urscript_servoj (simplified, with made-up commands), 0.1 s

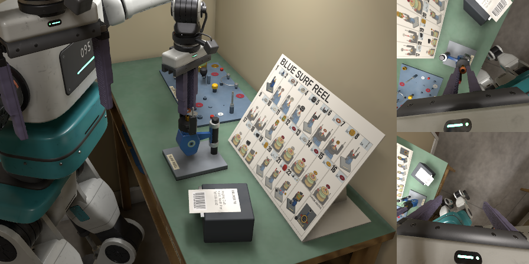R joints 162 62 -108 117 142 -115 101, 243 -278 405, 0 0 -100, -63 -78 0, 128. L joints 101 44 -87 126 103 -94 55, 336 145 181, 0 0 -100, -48 -88 0, 22. Torso joints 324. Base. Camera 552 -786 757, -16 81 -56, 98 20 1
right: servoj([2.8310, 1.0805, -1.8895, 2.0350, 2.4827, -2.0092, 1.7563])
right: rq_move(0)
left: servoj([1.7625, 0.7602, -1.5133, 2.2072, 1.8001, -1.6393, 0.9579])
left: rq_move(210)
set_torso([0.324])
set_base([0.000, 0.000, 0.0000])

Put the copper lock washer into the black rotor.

left: servoj([1.7485, 0.7643, -1.5225, 2.2189, 1.7794, -1.6275, 0.9615])
left: rq_move(255)
set_base([0.000, 0.000, 0.0002])
